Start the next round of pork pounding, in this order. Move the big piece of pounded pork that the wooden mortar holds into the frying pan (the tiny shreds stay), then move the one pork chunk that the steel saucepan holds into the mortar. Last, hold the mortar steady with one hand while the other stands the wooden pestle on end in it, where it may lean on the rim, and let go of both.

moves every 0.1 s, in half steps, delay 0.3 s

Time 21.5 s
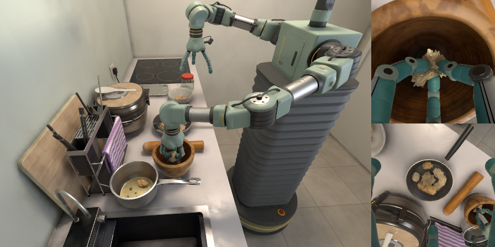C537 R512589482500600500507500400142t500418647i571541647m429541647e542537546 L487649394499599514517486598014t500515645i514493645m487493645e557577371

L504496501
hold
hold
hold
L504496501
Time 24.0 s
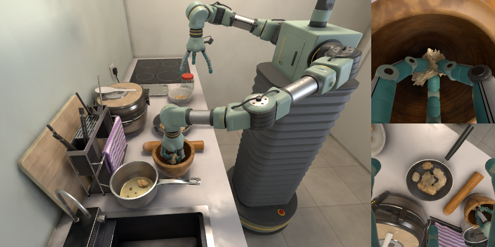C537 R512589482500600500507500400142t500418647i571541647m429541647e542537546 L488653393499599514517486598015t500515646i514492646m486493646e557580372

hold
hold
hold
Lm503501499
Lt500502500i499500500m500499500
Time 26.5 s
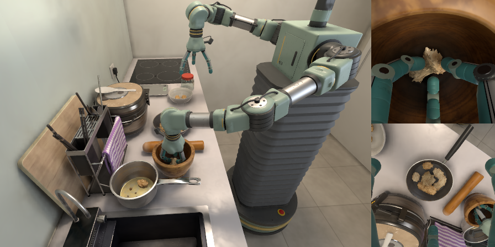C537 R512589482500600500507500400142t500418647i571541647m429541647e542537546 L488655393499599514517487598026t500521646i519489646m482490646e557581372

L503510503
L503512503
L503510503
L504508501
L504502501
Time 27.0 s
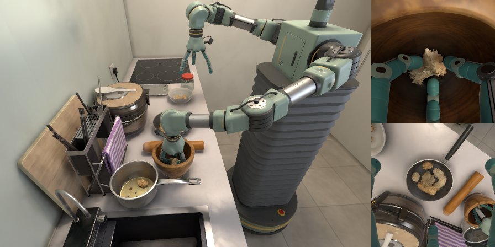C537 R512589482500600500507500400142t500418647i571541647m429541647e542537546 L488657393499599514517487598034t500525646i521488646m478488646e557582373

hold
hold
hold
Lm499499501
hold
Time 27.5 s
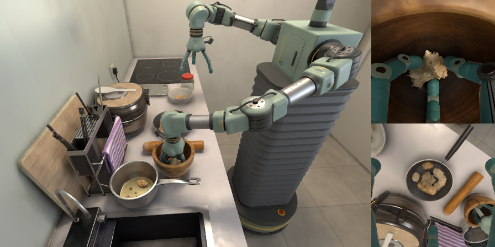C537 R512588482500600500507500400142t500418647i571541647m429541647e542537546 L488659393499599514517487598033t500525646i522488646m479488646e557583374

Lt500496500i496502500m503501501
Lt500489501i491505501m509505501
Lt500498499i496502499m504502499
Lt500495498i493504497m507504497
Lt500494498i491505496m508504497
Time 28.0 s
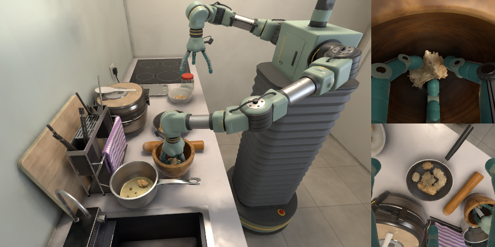C537 R512588482500600500507500400142t500418647i571541647m429541647e542537546 L488659393499599514517487598032t500524646i521488646m479488646e556583374

Lt500494499i492504497
hold
hold
hold
hold
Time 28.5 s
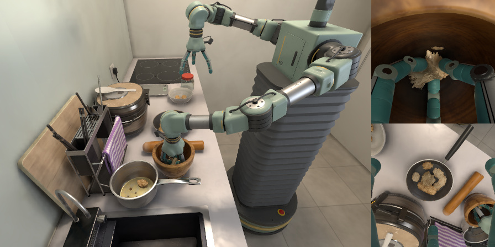C537 R512589482500600500507500400142t500418647i571541647m429541647e542537546 L487659393499599514517487598020t500517646i516491646m484492646e556583374

hold
hold
L504500501500498500500
L504498501501488498500
L506498502500476497500
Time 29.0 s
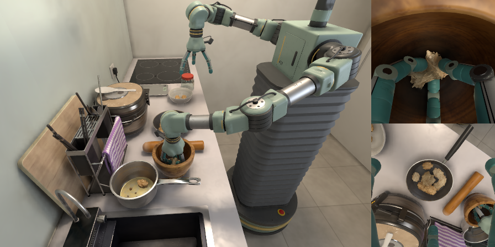C537 R512588482500600500507500400142t500418647i571541647m429541647e542537546 L488659393499599514517487598019t500517646i516492646m484492646e557583374

L505498504499456494500
L506498502501440493500e497514510
L504498501502428491500
L504498501502428491500
L504498501502442491500
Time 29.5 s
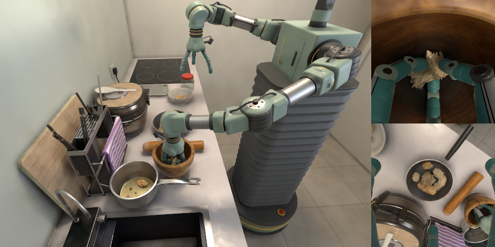C537 R512589482500600500507500400142t500418647i571541647m429541647e542537546 L488659393499599513504487599019t500517646i516492646m485492646e557583374

L504496501501458493500
L504490501
L504482501498490499500
L504474501
L503464503
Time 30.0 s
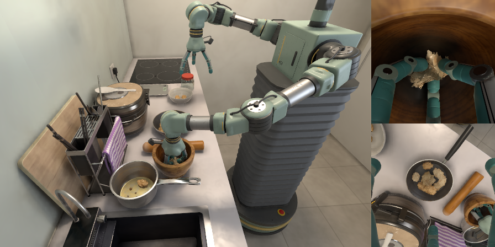C537 R512588482500600500507500400142t500418647i571541647m429541647e542537546 L488659393499599514457487589019t500517646i515492646m484492646e557585374

L503446505
L504428508
L505410509
L504402511
L502412510
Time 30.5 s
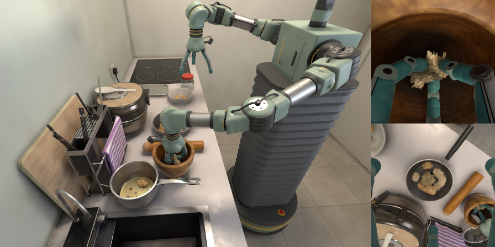C537 R512589482500600500507500400142t500418647i571541647m429541647e542537546 L488653394499599514453487587018t500517646i515492646m484492646e557582372

L502434507
L503464505
hold
L504494501
hold
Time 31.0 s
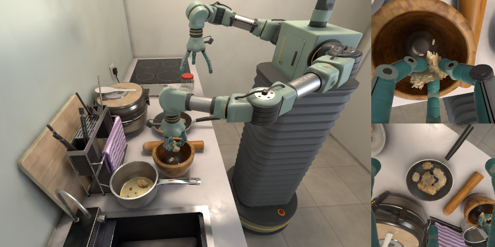C537 R512588482500600500507500400142t500418647i571541647m429541647e542537546 L487634395498599513453487587018t500517646i515492646m484492646e557571368

hold
hold
L503494528
L502492557
L503492593500496500500
L501496615501492498500e473514561
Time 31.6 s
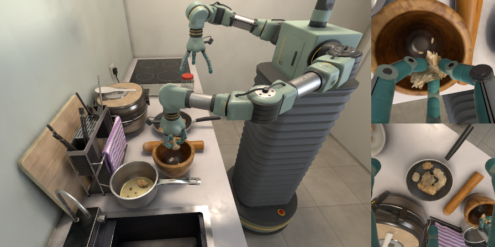C537 R512589482500600500507500400142t500418647i571541647m429541647e542537546 L488633395499599514453487588018t500517646i515492646m485492646e557570368

L501502631501488498500e466518576
L501506636503484497500e465520586
L503510638503482497500e470522589
L501514636505480497500
L501520633504480498500
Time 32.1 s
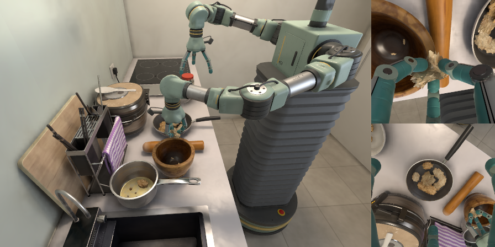C537 R512588482500600500507500400142t500418647i571541647m429541647e542537546 L487633415499599514450487586018t500517646i515492646m485492646e553572377

L502528626504480498500
L501550605503484500500
L503572578503488500500
L503588549
L503592528
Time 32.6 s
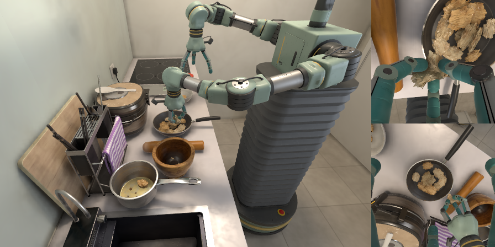C537 R512589482500600500507500400142t500418647i571541647m429541647e542537546 L487637445499599516437487577018t500517646i515492646m485492646e547577396

L501576514500500500500
L502556507
L505536504
L507526501
hold
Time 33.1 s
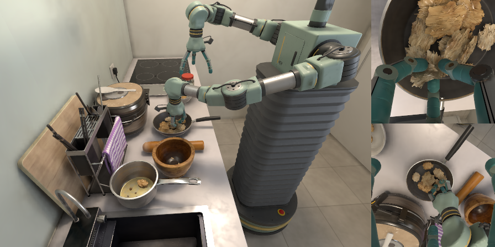C537 R512589483500600500507500400142t500418647i571541647m429541647e542537546 L487656457499598517433487573018t500517646i515492646m485492646e548586411

L504502498
L504498498
hold
hold
hold
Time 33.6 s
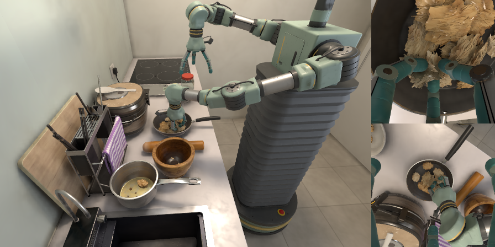C537 R512589483500600500507500400142t500418647i571541647m429541647e542537546 L487662457499599517433487573018t500517646i515492646m485492646e549589415

hold
L505496497
hold
hold
L505496497
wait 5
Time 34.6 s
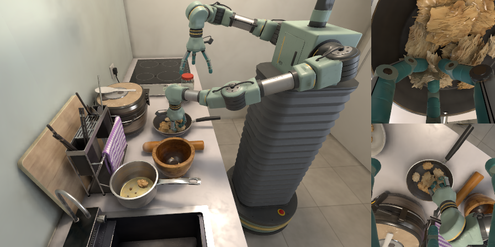C537 R512589483500600500507500400142t500418647i571541647m429541647e542538546 L487662457499599517433487573018t500517646i515492646m485492646e549589414

Lt500497499i495502498m505502498
L506498499t500503500i500499500m500499499
L506500499t500509500i507495500m493495500
Lt500511500i510494500m491494500
Lt500509501i510494501
Li507496501
Li505497501
Lt500501500
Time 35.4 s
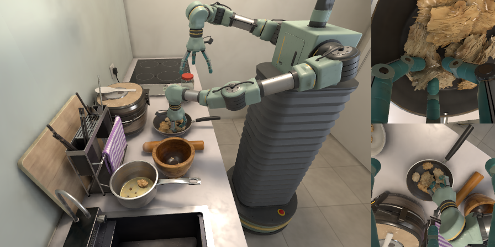C537 R512589483500600500507500400142t500418647i571541647m429541647e542538546 L487662457499599517433487573031t500524646i520489646m479488646e549589415

Li503498501
hold
hold
L507472495i501499500
L506444492
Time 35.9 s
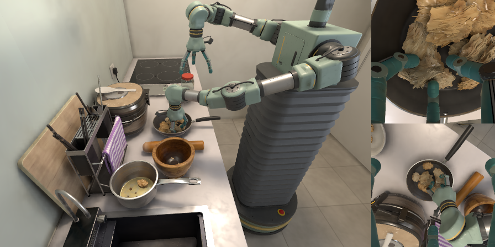C537 R512589483500600500507500400142t500418647i571541647m429541647e542538546 L487662457499599517433487573042t500529647i526485647m475486646e549589415

L504408485i499500500
L505386478502498501500i498501500
L506380458502492507500e497456425
L506390433504486514500e509468398
L506416401508480522500
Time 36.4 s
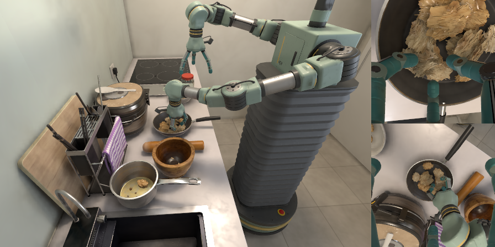C537 R512589483500600500507500400142t500418647i571541647m429541647e542538546 L487655456499599517433486573044t500529647i527484647m475486646e548586410

L505436382510476526500
L506454370511472527500
L505460369513472529500
L505468369511470530500
L505472369511470530500
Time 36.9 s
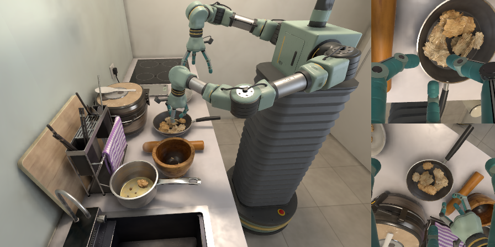C537 R512589483500600500507500400142t500418647i571541647m429541647e542538546 L487633440485597520428475565042t500529647i525485647m475486646e551579384

L505478369511470530500
L505484369510470532500
L503490368510470532500
L504496366510470532500
L504500366512470533500e590538447
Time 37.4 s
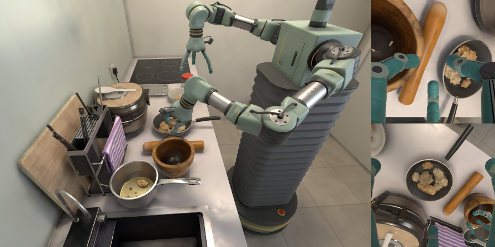C537 R512588482500600500507500400142t500418647i571541647m429541647e542538546 L486626408456587522424451542042t500529647i525485647m475486646e572584353

L505506369512470533500
L504508373510470532500
L503510378510472529500
L503508399508476525500
L503506424505482519500
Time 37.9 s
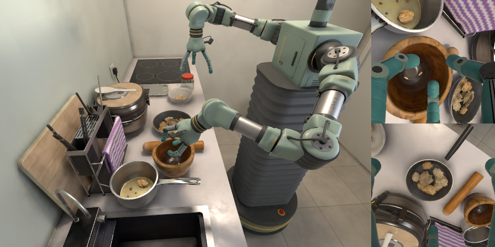C537 R512588482500600500507500400142t500418647i571541647m429541647e542537546 L486625380434573517430432522042t500529647i525485647m475486646e589590342

L502502460503490513500
hold
hold
hold
L503496503
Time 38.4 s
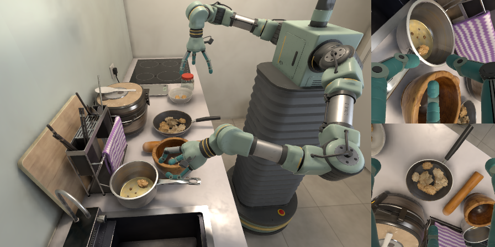C537 R512589482500600500507500400142t500418647i571541647m429541647e542538546 L485627359420559508441420506042t500529647i525485647m475486646e601594337

L503496503
L502508501500502500500
L502528501500506500500
L499552502500512500500
L499568502500516500500
L498570499500514500500
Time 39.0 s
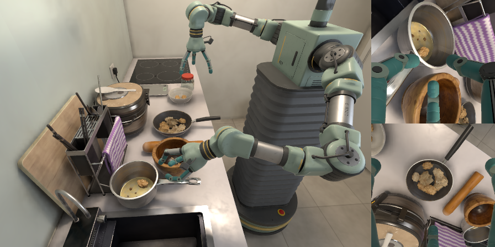C537 R512588482500600500507500400142t500418647i571541647m429541647e542537546 L485629358420559509442419507042t500529647i525485647m475486646e601595337

L500560500500510500500
L502548501
L503540503
L503530503
hold
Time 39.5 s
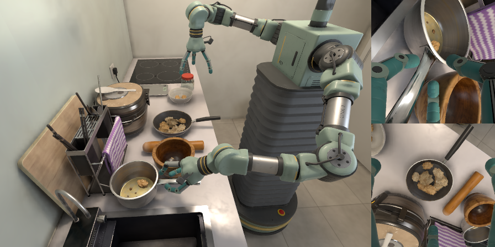C537 R512589482500600500507500400142t500418647i571541647m429541647e542537546 L484643358421559517442419512042t500529647i525485647m475486646e601599340

L503502503
hold
hold
hold
hold
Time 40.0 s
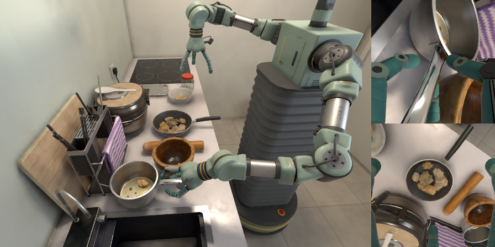C537 R512588482500600500507500400142t500418647i571541647m429541647e542537546 L484648358421559517442419512042t500529647i525485647m475486646e601602341

hold
L501496506
hold
L501496506
hold
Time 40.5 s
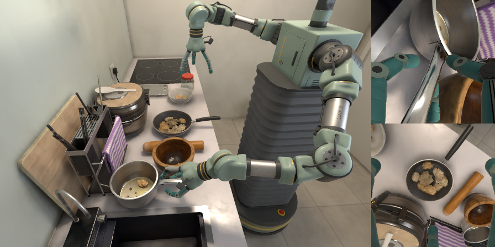C537 R512588482500600500507500400142t500418647i571541647m429541647e542537546 L484648358421559517442419512042t500529647i525485647m475486646e601602341

L502496504
hold
hold
Lt500499500i499501500
Lt500495500i496503500m504502500
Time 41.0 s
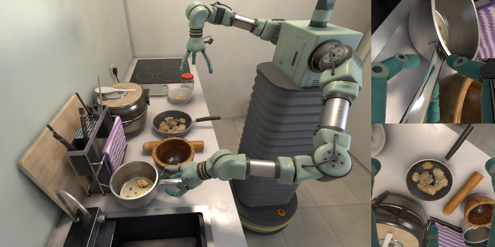C537 R512588482500600500507500400142t500418647i571541647m429541647e542537546 L484648358421559517442419512042t500529647i525485647m475486646e600602341

Lt500495500i496503500
Lt500495500i495503500m504502500
Lt500495500i495503500m504502500
Lt500495500i495502500m504502500
Lt500495500i495503500m504502500
